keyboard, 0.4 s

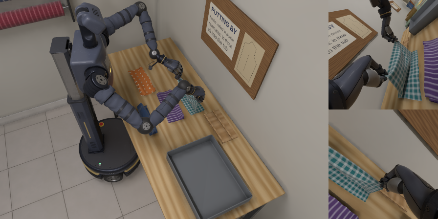R 218 1271 1069, 6 100 3, 86 -7 50, 0, tips 13 49 124, 22 54 127, 3 54 127, -12 47 122, -28 50 110. L 114 1276 1275, 55 83 -10, -65 50 57, 0, tips 14 -43 124, 22 -51 126, 7 -49 127, -13 -47 121, -28 -49 109. Base. Camera 1414, 1 79 61, 100 -1 0

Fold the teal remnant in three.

R> a19 f22 s8 k1 j3 L> a19 f20 s9 e1 j2
